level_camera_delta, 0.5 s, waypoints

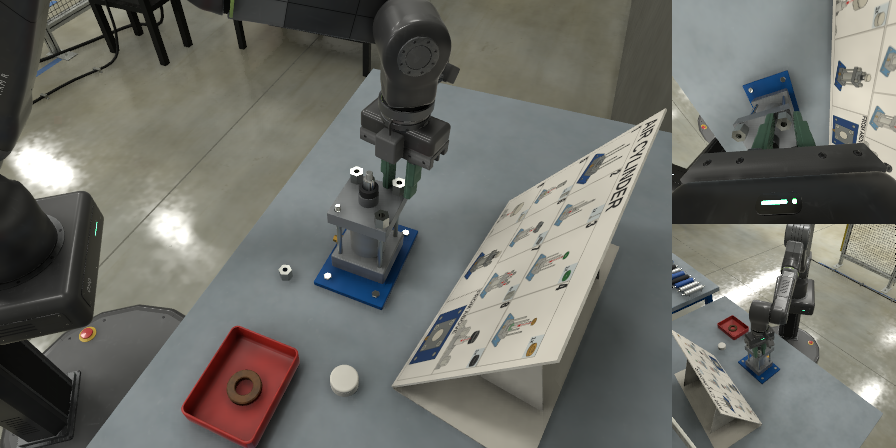R 72 502 509, 0 100 0, 78 0 -62, 26. Base. Camera 660, -3 76 65, 100 4 0

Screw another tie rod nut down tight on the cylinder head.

R500500500500368500500 B500500500
